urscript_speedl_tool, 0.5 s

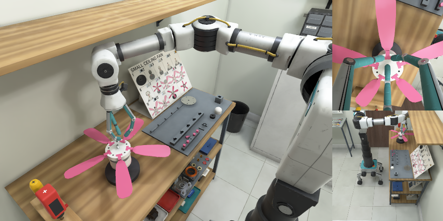R -174 562 569, 4 100 1, 63 -2 -77, 18, tips 0 -15 200, 13 8 199, -13 7 200. Base. Camera 1544, 0 61 79, 100 0 0

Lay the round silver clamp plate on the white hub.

speedl(in_tool([0.144, -0.039, 0.005, 0.01, -0.01, 0.44]), a=5)
rq_move(170)
set_thumb([0.000, -0.045, 0.000])
set_index([0.038, 0.021, 0.000])
set_middle([-0.038, 0.023, 0.000])
set_base([0.000, 0.000, 0.000])
